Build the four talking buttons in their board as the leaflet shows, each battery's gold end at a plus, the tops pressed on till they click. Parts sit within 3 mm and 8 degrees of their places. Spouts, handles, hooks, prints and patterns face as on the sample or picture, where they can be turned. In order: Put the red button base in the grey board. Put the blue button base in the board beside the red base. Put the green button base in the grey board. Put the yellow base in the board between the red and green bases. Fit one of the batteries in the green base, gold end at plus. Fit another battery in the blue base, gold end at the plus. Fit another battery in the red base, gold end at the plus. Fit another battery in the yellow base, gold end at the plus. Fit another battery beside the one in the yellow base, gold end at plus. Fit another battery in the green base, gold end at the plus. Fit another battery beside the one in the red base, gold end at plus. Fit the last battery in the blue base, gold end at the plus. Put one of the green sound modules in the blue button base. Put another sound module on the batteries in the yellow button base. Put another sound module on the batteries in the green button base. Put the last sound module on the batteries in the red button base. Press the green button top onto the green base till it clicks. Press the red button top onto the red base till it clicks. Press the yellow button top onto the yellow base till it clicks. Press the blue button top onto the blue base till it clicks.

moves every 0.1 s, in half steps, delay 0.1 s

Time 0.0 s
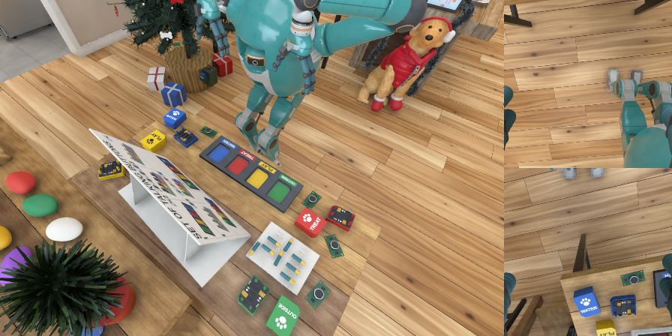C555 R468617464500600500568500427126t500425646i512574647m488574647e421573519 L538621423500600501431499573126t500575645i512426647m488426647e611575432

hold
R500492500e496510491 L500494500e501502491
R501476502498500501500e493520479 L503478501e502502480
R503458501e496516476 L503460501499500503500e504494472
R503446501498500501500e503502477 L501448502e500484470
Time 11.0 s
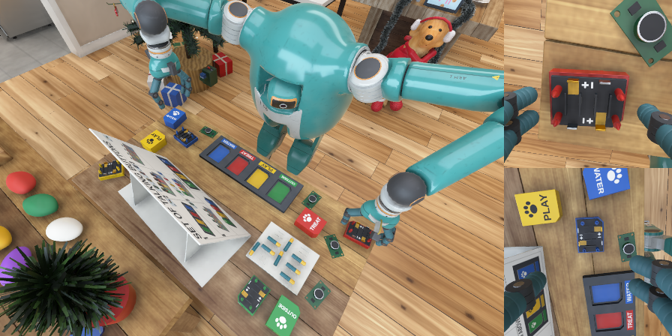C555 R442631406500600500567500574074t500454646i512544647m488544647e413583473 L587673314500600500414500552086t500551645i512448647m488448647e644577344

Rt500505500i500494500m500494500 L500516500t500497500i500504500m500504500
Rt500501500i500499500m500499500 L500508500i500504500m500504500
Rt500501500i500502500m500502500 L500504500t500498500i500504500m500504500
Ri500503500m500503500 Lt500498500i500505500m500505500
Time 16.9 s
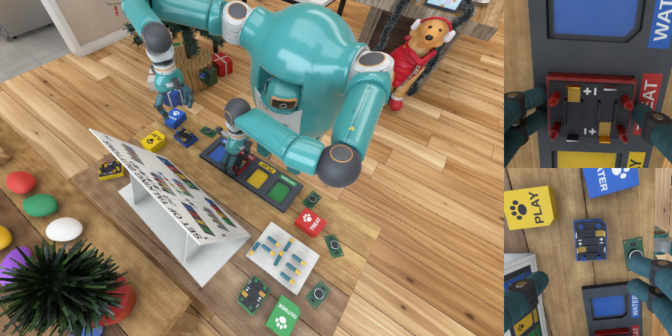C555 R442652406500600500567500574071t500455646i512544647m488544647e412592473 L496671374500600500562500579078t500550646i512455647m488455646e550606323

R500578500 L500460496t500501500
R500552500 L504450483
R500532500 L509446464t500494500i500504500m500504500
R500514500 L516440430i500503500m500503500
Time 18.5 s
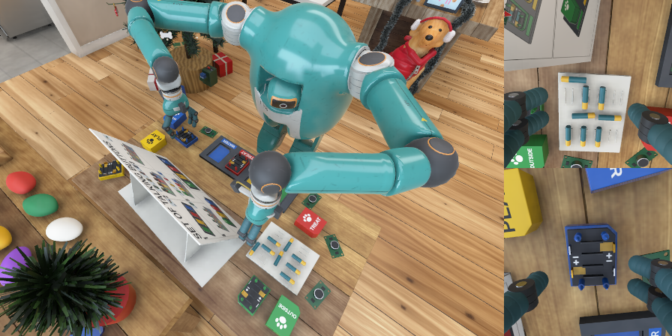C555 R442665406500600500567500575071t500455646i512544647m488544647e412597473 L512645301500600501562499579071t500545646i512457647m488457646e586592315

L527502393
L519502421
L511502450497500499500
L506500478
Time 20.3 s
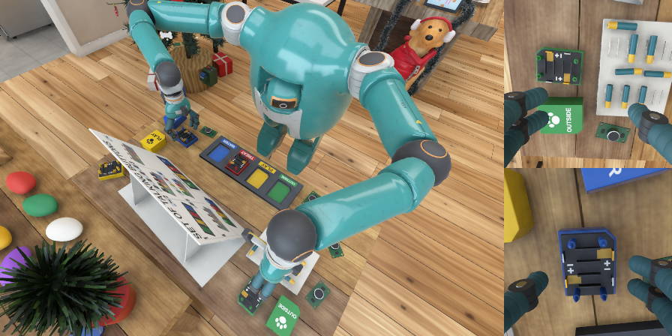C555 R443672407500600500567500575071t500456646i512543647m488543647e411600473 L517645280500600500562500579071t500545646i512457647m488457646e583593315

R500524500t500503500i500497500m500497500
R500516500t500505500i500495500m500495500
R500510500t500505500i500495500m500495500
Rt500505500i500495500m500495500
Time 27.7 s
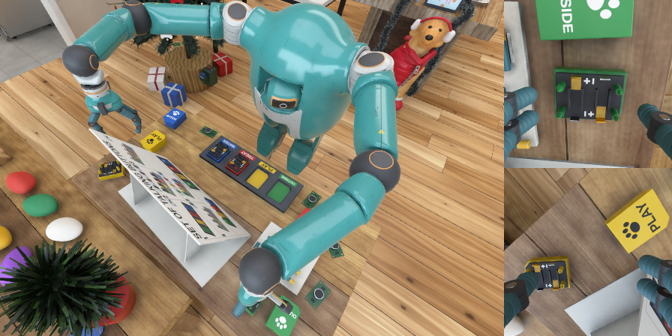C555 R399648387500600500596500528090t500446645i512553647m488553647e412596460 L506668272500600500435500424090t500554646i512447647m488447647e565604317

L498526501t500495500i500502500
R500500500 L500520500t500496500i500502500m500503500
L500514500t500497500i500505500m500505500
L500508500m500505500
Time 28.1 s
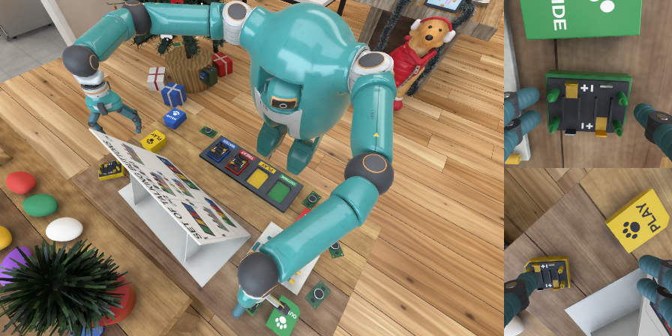C555 R399648386500600500596500528090t500446645i512553647m488553647e412596460 L506673272500600500435500424082t500549646i512450647m488451647e565607318

Lt500498500i500505500m500505500
Lt500498500i500505500m500505500
Lt500497500i500505500m500505500
Lt500497500i500505500m500505500
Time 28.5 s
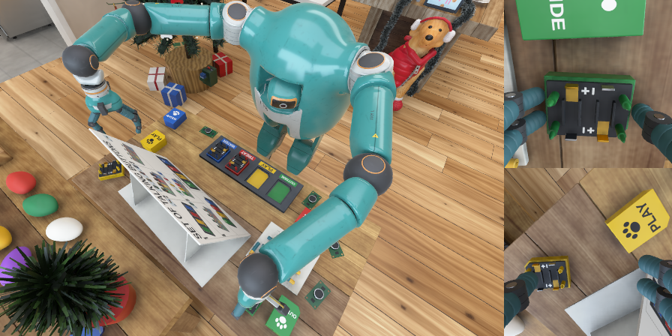C555 R399648386500600500596500528090t500446645i512553647m488553647e412596460 L506674272500600500435500424074t500548646i512456647m488457647e565607318

Lt500502500i500501500m500501500
Lt500496500i500503500m500503500
Lt500490500i500507500m500507500
Lt500485499i500510499m500510499
Lm500510499
Lt500485499i500512499m500512499
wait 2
L500494500
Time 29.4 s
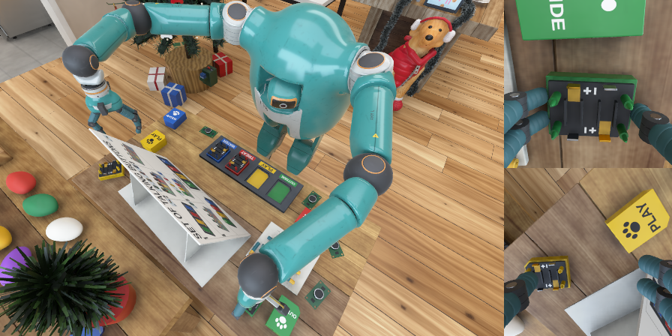C555 R399648386500600500596500528090t500446645i512553647m488553647e412596460 L506674272500600500435500424071t500546646i512458647m488458647e565607318

L501484502500502500500
L504472509500512500500
L509462520500526500500
L515450541500552500500
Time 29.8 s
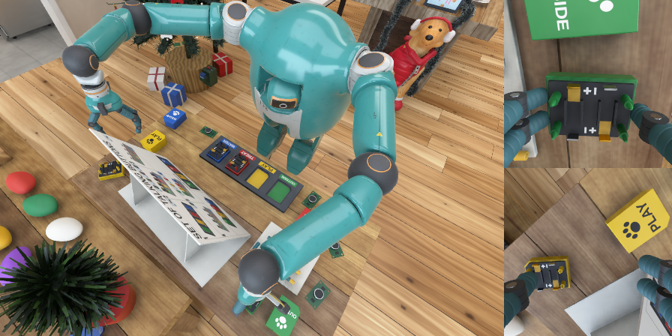C555 R399648386500600500596500528090t500446645i512553647m488553647e412596460 L507669274500600500428500431071t500546646i512458647m488458647e568604316

L520440559501574502500e567456489
L524434568501584502500
L524434572500584500500
L523446571500584500500
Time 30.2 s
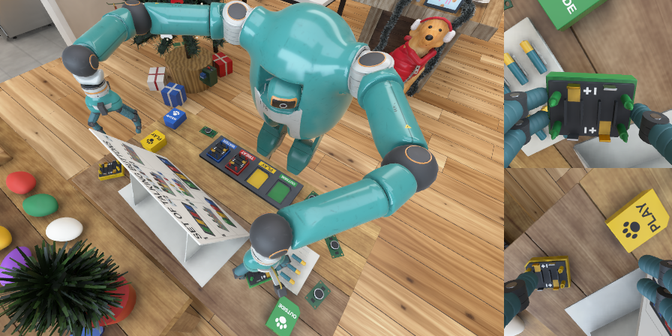C555 R399648387500600500596500528090t500446645i512553647m488553647e412596460 L512655288500600499402500482071t500546646i512458647m488458647e582595315

L523462571502586499500
L523480571502586499500
L521492571500584500500
L521500571500584500500
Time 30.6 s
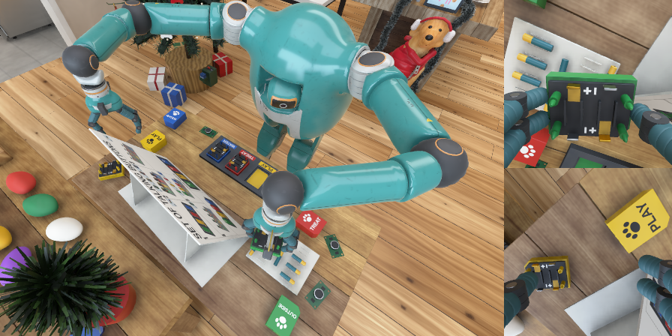C555 R399648386500600500596500528090t500446645i512553647m488553647e412596460 L517650304500600499410500545071t500546646i512458647m488458647e592592315

L519500572502586499500
L519498570502586499500e523490503
L519498570500584500500
L518498573500584500500
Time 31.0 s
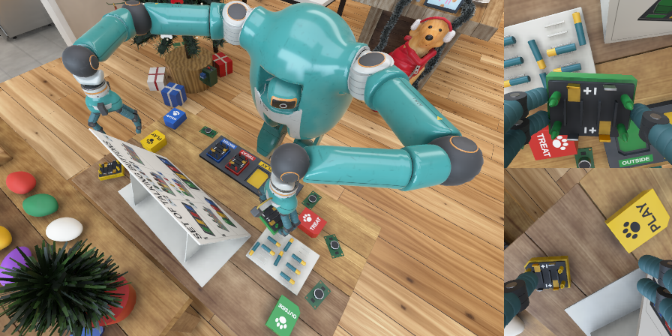C555 R399648386500600500596500528090t500446645i512553647m488553647e412596460 L522650319500600499455501590071t500546646i512458647m488458647e597590316

L518502573502584499500
L515510572502584499500
L515522572500584500500
L514544574500584500500e492516497
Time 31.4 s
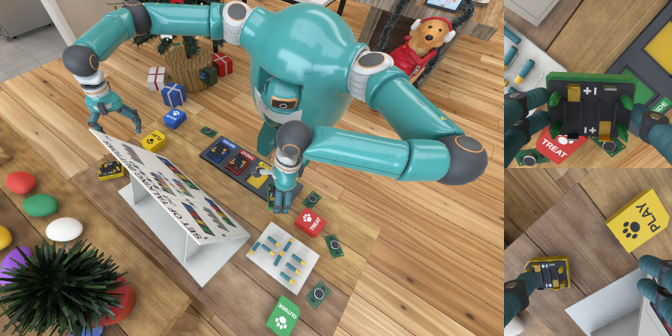C555 R399648386500600500596500528090t500446645i512553647m488553647e412596460 L526653335500600499517501598071t500546646i512458647m488458647e598592316

L510558572500582500500
L507550553502562499500
L505530533502536499500
L503514516501516502500
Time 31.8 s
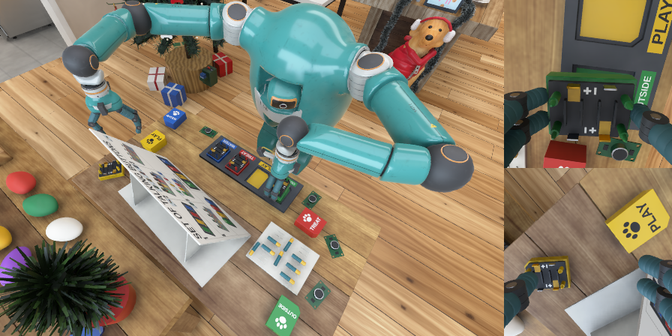C555 R399648386500600500596500528090t500446645i512553647m488553647e412596460 L528663347501600500560500580071t500546646i512458647m488458647e595597315

hold
L500500500500500500500
hold
hold
L506502500
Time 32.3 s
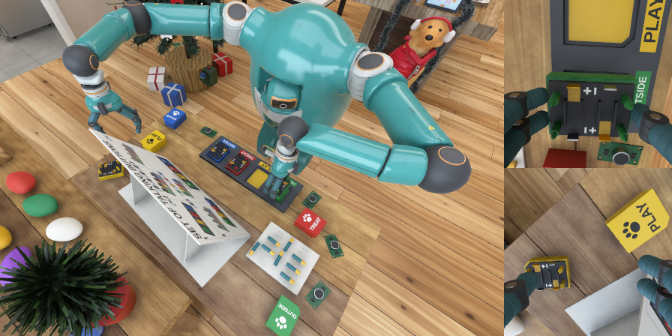C555 R399648386500600500596500528090t500446645i512553647m488553647e412596460 L528663347500600500562500579071t500546646i512458647m488458647e595597315

L512508502
L512518504500502500500
L508526503
L504530500
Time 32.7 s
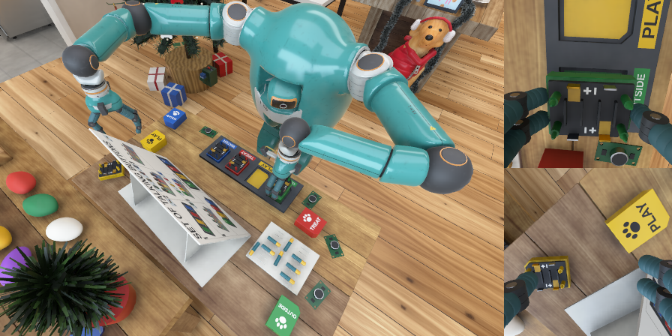C555 R399648386500600500596500528090t500446645i512553647m488553647e412596460 L530667348500600500562500578071t500546646i512458647m488458647e597599315

L502530499
L500524500
L500516500
L500512500
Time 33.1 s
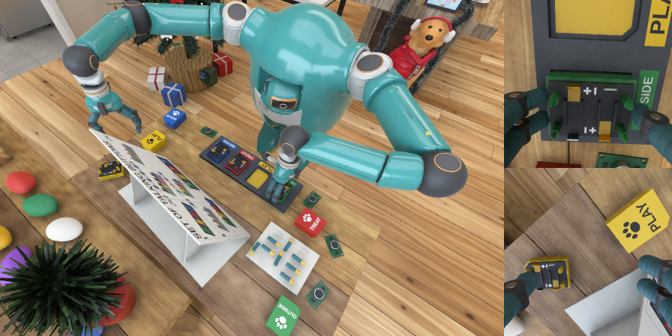C555 R399648386500600500596500528090t500446645i512553647m488553647e412596460 L530672348500600500562500578071t500546646i512458647m488458647e597602315

L500510500
L500506500
hold
hold
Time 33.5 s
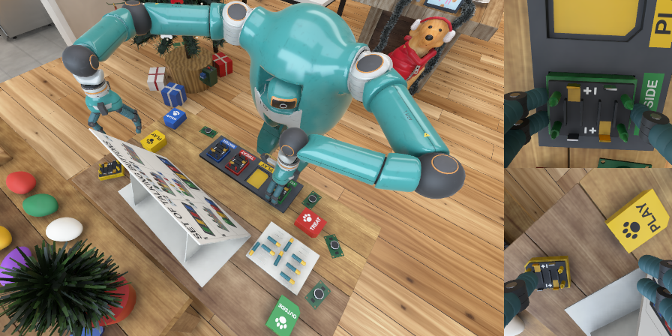C555 R399648387500600500596500528090t500446645i512553647m488553647e412596460 L530673348500600500562501578071t500546646i512458647m488458647e597602315

R494500490 Lt500493500i500506500m500506500
R484502477 L500500500t500500501i500501500m500501500
R467514457e507504449 L500498500t500501500i500498500m500498500
R456530441 L500496500t500502500i500497500m500497500
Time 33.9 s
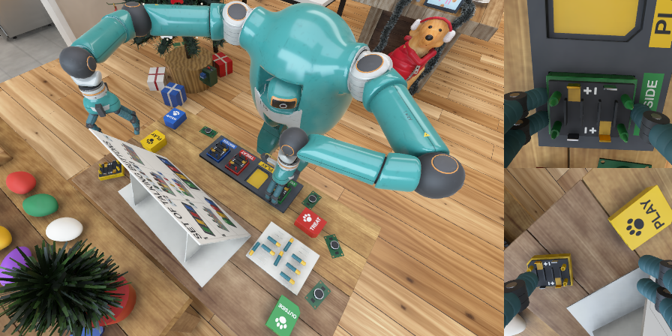C555 R395650382500600500596500528090t500446645i512553647m488553647e412597454 L530673348500600500562500578074t500548646i512457647m488457647e597602315

R452556431500500500500 L500490500t500503500i500496500m500496500
R453580435 L500484500t500504500i500494500m500494500
R465570452 L500472500t500502500
R477544471 L501462497i500497500
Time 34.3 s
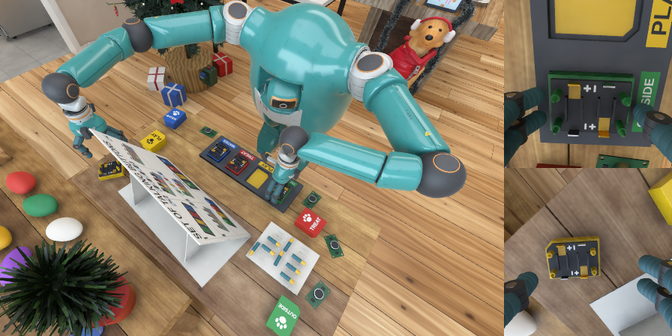C555 R386662370501600501596499528090t500446645i512553647m488553647e417604436 L530670348500600500562500578082t500551646i512452647m488452647e597600315

R488518486 L500452485500498500500
R496506495 L499444466500496500500
L496438434500492500500
L495436406500488500500e524460510
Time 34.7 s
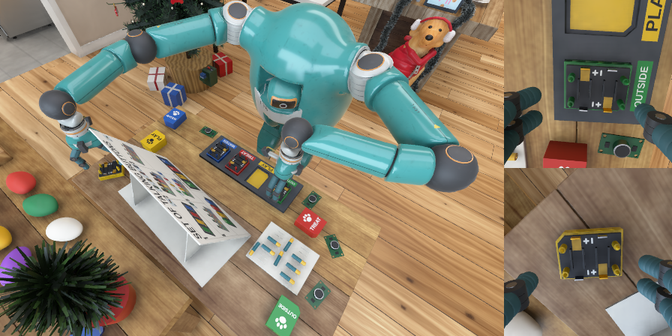C555 R384665367500600500596500528090t500446645i512553647m488553647e419605433 L530659343500600500561500580083t500551646i512451647m488451647e601594316

L496442393499488498500
L496454393499488498500
L496476393500486500500
L495492394500486500500
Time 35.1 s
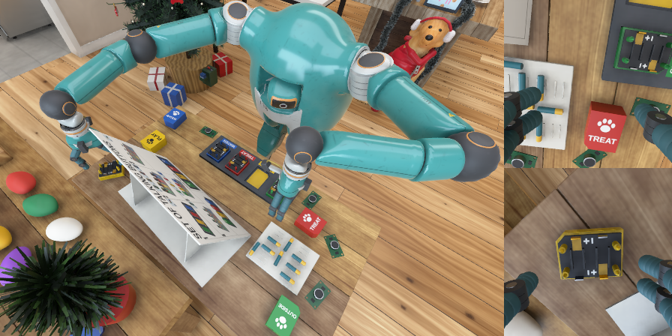C555 R384666367500600500596500528090t500446645i512553647m488553647e419606433 L529648320500600500553500585083t500551646i512451647m488451647e604589317

L496502393499488498500
L496502398497488499500
L497502425498490501500
L499502455498494501500
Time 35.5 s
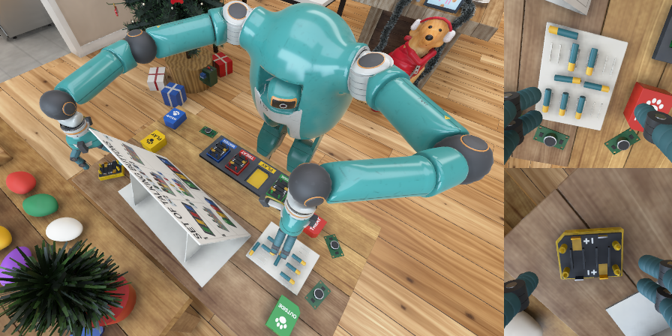C555 R384666367500600500596500528090t500446645i512553647m488553647e419606433 L527648298500600501544499590083t500551646i512451647m488451647e600591316

L500500478
L500500494
hold
hold
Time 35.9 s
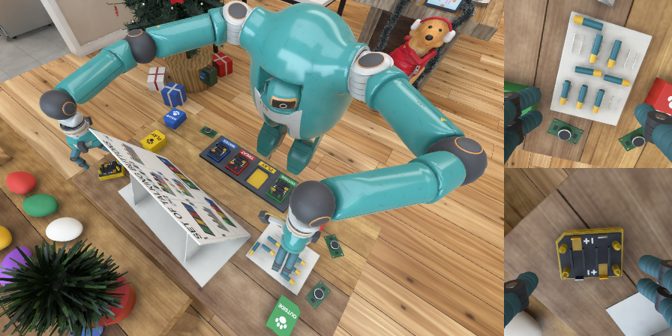C555 R384666367500600500596500528090t500446645i512553647m488553647e419606433 L527648294500600500543500590083t500551646i512451647m488451647e599592316

hold
Lt500503501i500496501m500496501
Lt500511501i500488501m500488501
Lt500518501i500484501m500482501
Lt500517500i500482499m500481499
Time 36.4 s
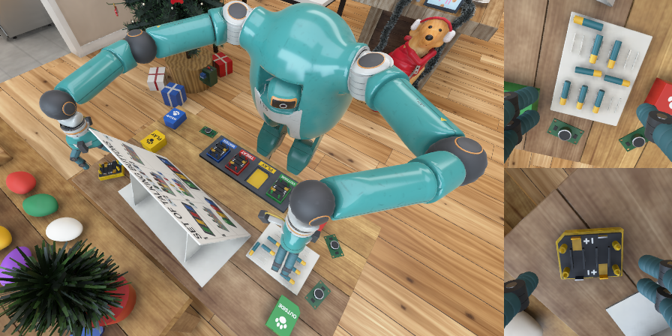C555 R384666367500600500596500528090t500446645i512553647m488553647e419606433 L527648294500600500543500590099t500558647i512443648m488442648e599592316

Lt500513498i500486498
Lm500494499
hold
Li500499500
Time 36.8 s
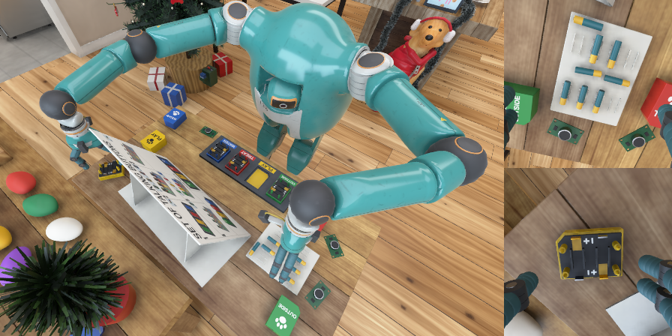C555 R384666367500600500596500528090t500446645i512553647m488553647e419606433 L527648294500600500543500590126t500574646i512426647m488426647e599592316

R500502500 Lt500495500i500505500m500504500
R502512504 Lm500505500
R501522508500498500500 Lt500495500i500505500m500505500
R501530508 Lt500496500i500504500m500504500
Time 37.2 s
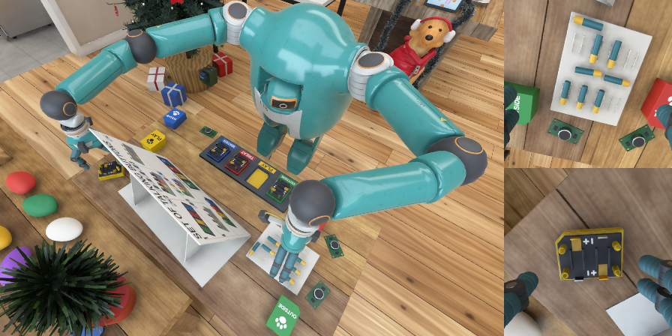C555 R384667368500600500596500528090t500446645i512553647m488553647e418607434 L527648294500600500543500590122t500570646i512431647m488431647e599592316

R500536504t500503500i500497500m500497500 Lt500499501i500502501m500501501
R501532502t500507500 Lt500494502i500505501m500505501
R500524500t500505500i500497500m500497500 Lt500500501i500501500m500501500
R500514500t500503500i500495500m500495500 Lt500495501i500505501m500505501
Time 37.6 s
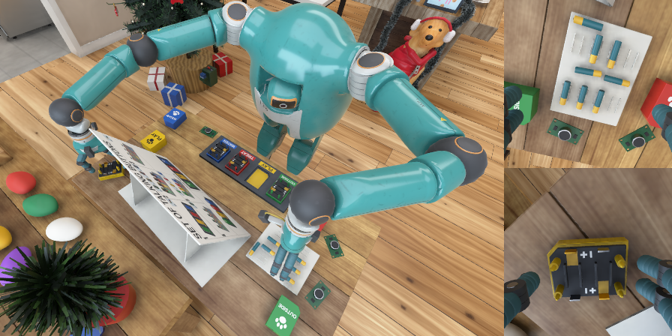C555 R384675369500600500596500529082t500451645i512550647m488550647e418610435 L527648294500600500543500590113t500565647i512436647m488435648e599592316

R500508500i500495500m500495500 Lt500501498i500499499m500499499
R500504500t500501500i500495500m500495500 Lt500498500i500502500m500502500
Rt500502500i500495500m500495500 Lt500503499i500498499m500497499
Rt500503500i500495500m500495500 Lt500502499i500498499m500498499
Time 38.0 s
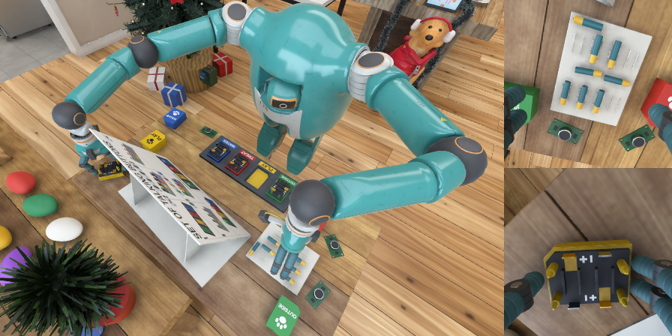C555 R384676369500600500596500529076t500452645i512545647m488545647e419611435 L527648294500600500543500590111t500565647i512437647m488436647e599592316

Rt500503500i500495500m500495500
Rt500501500i500499500m500499500 Lt500496500i500503500m500503500
R500494500t500507500i500495500m500495500 Lt500487500i500512500m500512500
R502484504500502500500t500513499i500492499m500492499 Li500512500m500512500
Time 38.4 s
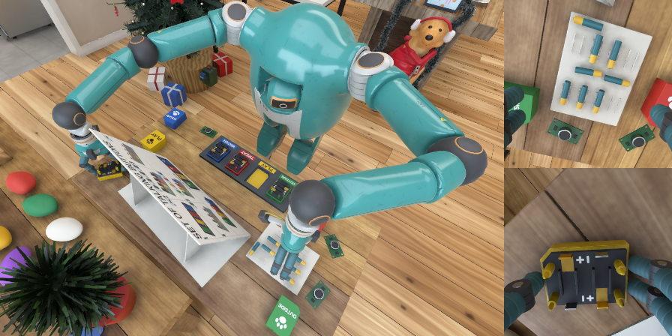C555 R385675369500600500596500529072t500453645i512543647m488543647e419611435 L527648294500600500543500590099t500558646i512443647m488442647e599592316

R507472517500510500500t500514499i500490499m500490499 Li500512500m500511500
R514462533500520500500t500515499i500488499m500488499e479474548 Lt500496500i500512499m500511500
R534456555499532498500e472468577 Lt500497500i500512495m500512497
R554450571499544498500 Lt500495500i500512490m500512493
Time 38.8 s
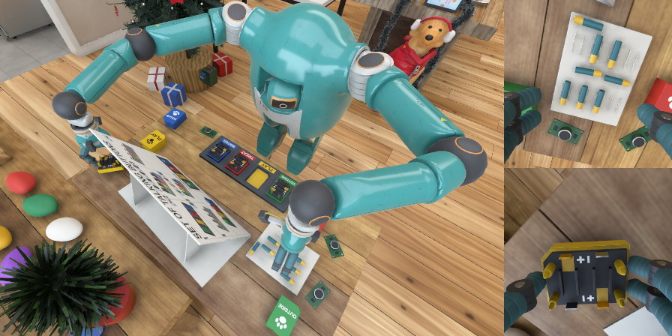C555 R388668375500600500599501515071t500454645i512542646m488542646e414606445 L527648294500600500543500590080t500553646i512456645m488454646e599591316

R576446572502554499500 Lt500492499i500512486m500513486
R597438561502560499500 Lt500491495i500505493m500508489
R614440543501564497500 Lt500491492i500503494
R619446526501564497500 Lt500491489i500501497m500501496
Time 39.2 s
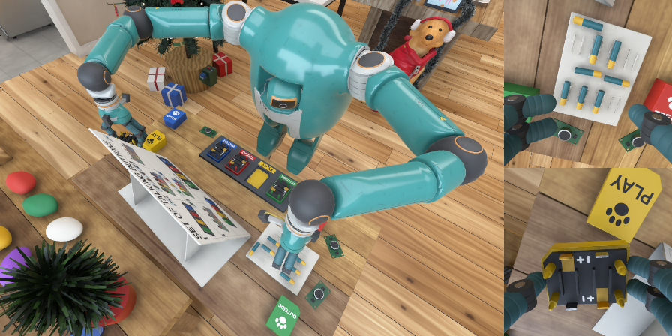C555 R408655388499600500596501472071t500454645i512542646m488542646e411599463 L527648294500600500543500590058t500542641i512467633m488467633e599591316

R621464510501564497500e501478497 Lt500495493
R623486498501564497500 Lt500497495m500501498
R625498489501564497500 Lt500497496
R622498481501564497500 Lt500497497i500501500
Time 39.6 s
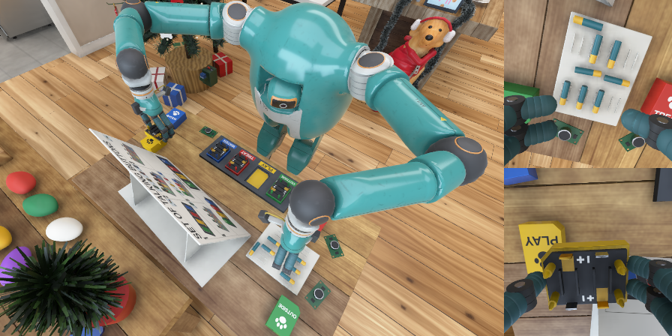C555 R435651388499600500573501431071t500454645i512542646m488542646e412596459 L527648294500600500543500590050t500535633i512468631m488468630e599592316

R620500476501564497500 Lt500498501i500503499m500502499
R618500472499564498500 Lt500500501i500500499m500500501
R619500469499564498500e527502409 Lt500500499i500499500m500499500
R618500466501564497500
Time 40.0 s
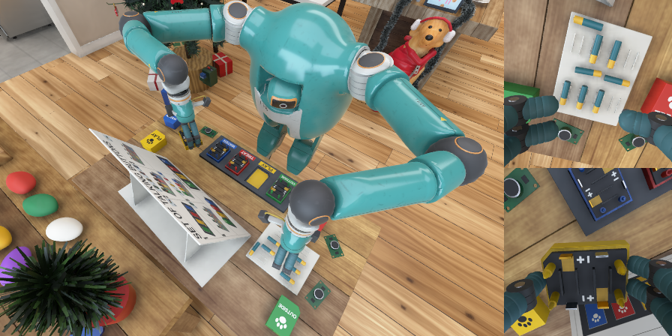C555 R461651382499600500533500406071t500454645i512542646m488542646e416598441 L527648294500600500543500590048t500534632i512469630m488468631e599592316

R617498464501564497500 Lt500499498
R615500463499564498500
R613506459500564500500 Lt500500499
R614516456500564500500
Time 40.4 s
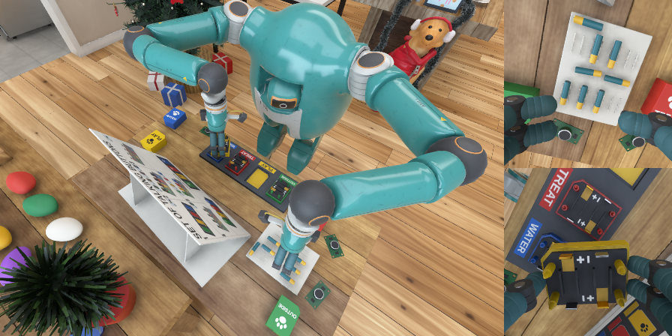C555 R486651373500600500486500401071t500454645i512542646m488542646e428599418 L527648294500600500543500590048t500533630i512468631m488468630e599592316

R613534455499564498500
R613554455499562498500
R595554462499552498500
R563538474499536498500
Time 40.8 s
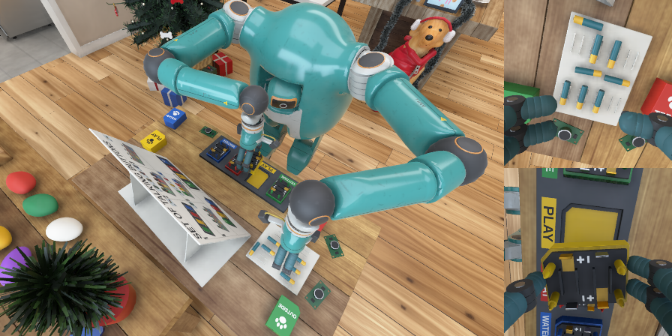C555 R509661364500600501446500416071t500454645i512542646m488542646e445605401 L527648294500600500543500590048t500533630i512468631m488468630e599592316

R531520485499520498500
R511508495e508498494
R500502500
hold
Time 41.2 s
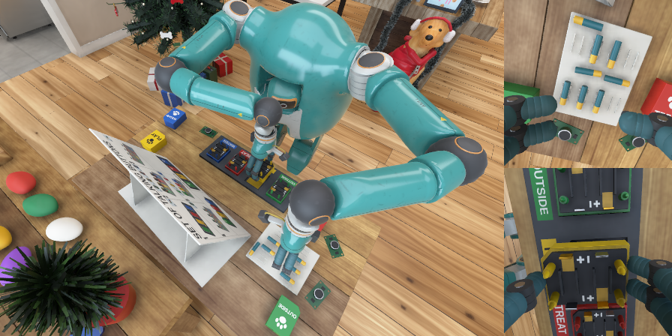C555 R513664362500600500438500421071t500454645i512542646m488542646e449606399 L527648294500600500543500590048t500533630i512468631m488468630e599592316

hold
hold
R492502497 Lt500495500i500505500m500505500
R486508493 Lt500492500i500508500m500509500
R486520493 Lt500499500i500501500m500502500
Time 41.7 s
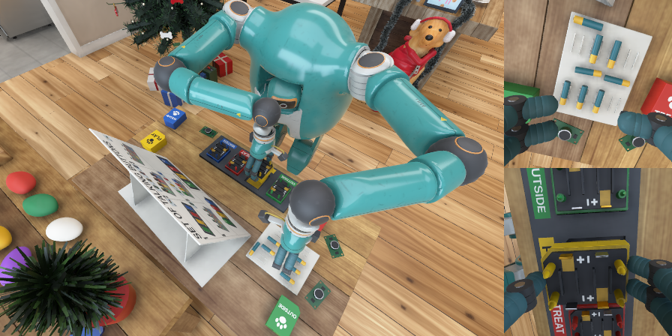C555 R511665361500600500438500421071t500454645i512542646m488542646e448606399 L527648294500600500543500590038t500528630i512473631m488473630e599592316

R491530495 Lt500497500i500502500m500502500
R495532498 Lt500496500i500505500m500505500
R498530501 Li500505500m500505500
R500522500 Li500505500m500505500
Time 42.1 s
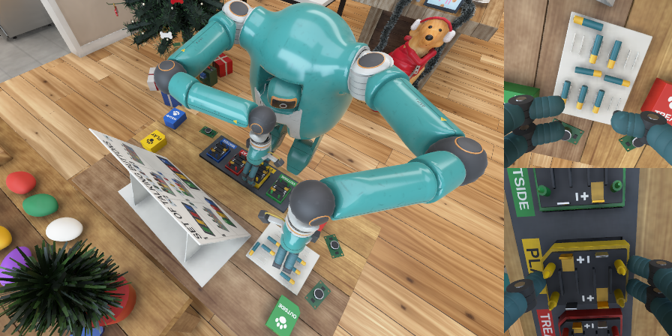C555 R510671361500600500439500421071t500454645i512542646m488542646e447610400 L527648294500600500543500590032t500525630i512476631m488476630e599592316

R502516499 Lt500497499i500503500
R500512500
R501512502 Lt500500499m500501500
Lt500497499i500504499m500504499
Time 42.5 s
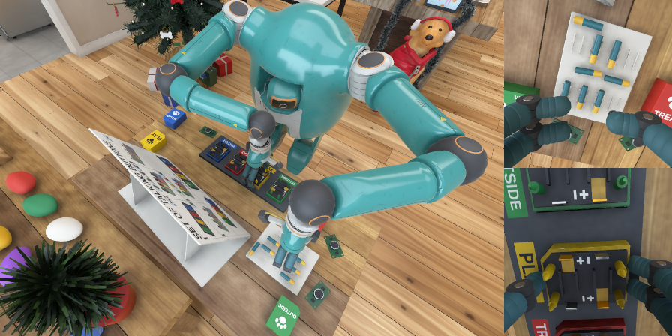C555 R510674361500600500439500421071t500454645i512542646m488542646e448612400 L527648294500600500543500590027t500523629i512479630m488479630e599591316

Lt500501500i500501500m500501500
Lt500497499i500503499m500503499
Lt500500501i500498501m500499501
Rt500511499i500491499m500491499 Lt500497501i500503501m500503501
R500502500t500504500i500497500m500497500 Lt500496501i500504501m500504501
R500500500t500499500i500501500m500501500 Lt500495500i500505500
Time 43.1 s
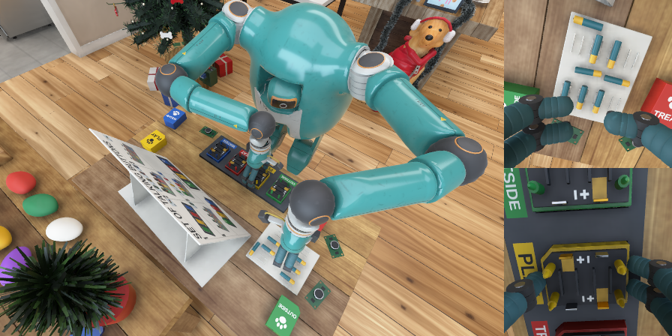C555 R510674361500600500439500421071t500454645i512542646m488542646e448612400 L527648294500600500543500590022t500520629i512482631m488482631e599592316

R500496500t500498500i500502500m500502500 Lt500500499i500501500m500501500
R500494500t500497500i500503500m500503500 Lt500498499i500502499m500502499
R500490500t500496500i500504500m500504500 Lt500498501i500501500m500501500
R500484500t500497500i500506500m500506500 Lt500499500i500502499m500502499
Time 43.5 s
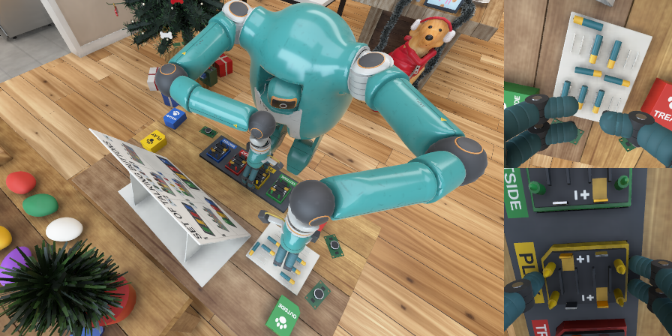C555 R510673361500600500439500421077t500451645i512545646m488545646e448611400 L527648294500600500543500590015t500517629i512485631m488485630e599592316

R500474500t500499500i500504500m500504500 Lt500496498i500504498m500505498
R500462500 Lt500499500i500500501m500500501
R500452500 Lt500500501i500499501m500499501
R498442501
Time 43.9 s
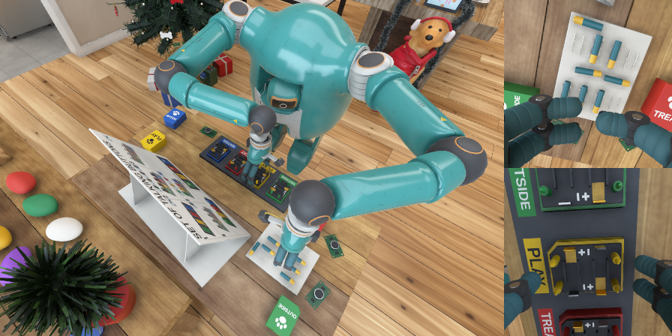C555 R511667361500600500439500421083t500449645i512549647m488549646e447607400 L527648294500600500543500590011t500515629i512487630m488487630e599592316

R500420500
R500404500e503438497
R500434500
R498478501
